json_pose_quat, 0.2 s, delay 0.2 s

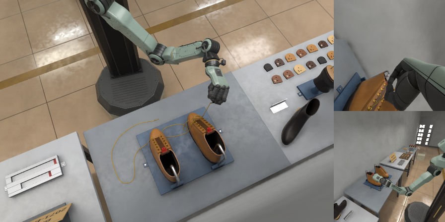R 665 405 200, 61 -40 -68, 79 26 56, 0, tips 22 47 129, 25 65 131, 8 54 76, -13 51 68. Camera 1082 100 1236, -38 8 -92, 23 97 -2
{"arm": {"position": [0.665, 0.405, 0.200], "rotation": [0.396, 0.606, 0.688, 0.055], "gripper": 0.000, "thumb": [0.022, 0.047, 0.129], "index": [0.025, 0.065, 0.131], "middle": [0.008, 0.054, 0.076], "ring": [-0.013, 0.051, 0.068]}}

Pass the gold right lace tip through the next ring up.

{"arm": {"position": [0.666, 0.422, 0.296], "rotation": [0.389, 0.611, 0.684, 0.081], "thumb": [0.023, 0.055, 0.126], "index": [0.026, 0.057, 0.127]}}
